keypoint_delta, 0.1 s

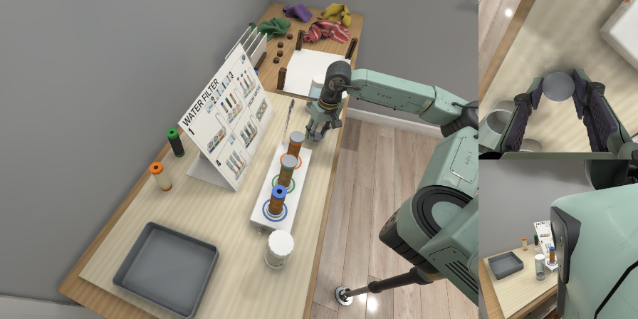R 273 645 578, 0 100 0, -97 0 -25, 41. Base. Camera 685, -2 81 59, 100 2 0

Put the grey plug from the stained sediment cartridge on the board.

R499503499492501500508501504 B500500500
